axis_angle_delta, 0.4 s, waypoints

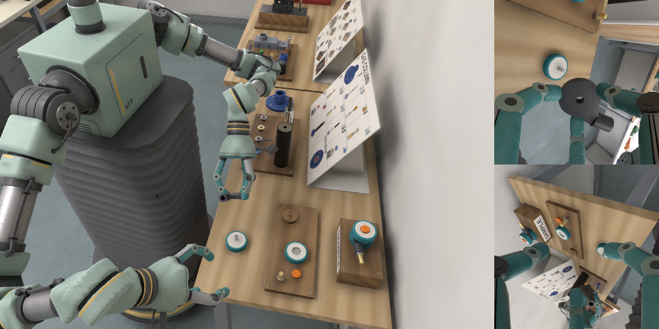R 441 -358 169, 45 57 -69, -88 40 -25, 72, tips 0 -44 147, 38 22 147, -38 22 147. L 414 -104 139, 21 -68 -71, 71 -39 58, 42, tips 0 34 146, 24 -13 145, -22 -12 145. Base. Camera 606 -632 836, -21 66 -72, 95 31 1

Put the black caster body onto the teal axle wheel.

right position: 0.1 -0.6 -0.1; rotation: -0.46 0.27 -0.84 1.9; gripper: 7.2; thumb: 0.0 0.0 0.0; index: 0.0 0.0 0.0; middle: 0.0 0.0 0.0
left position: 0.6 -2.1 -2.4; rotation: 0.66 -0.30 -0.69 30.3; gripper: 2.7; thumb: 0.0 -2.9 -1.2; index: -1.9 2.5 -1.4; middle: 1.5 1.6 -0.9
base: 0.0 0.0 0.0
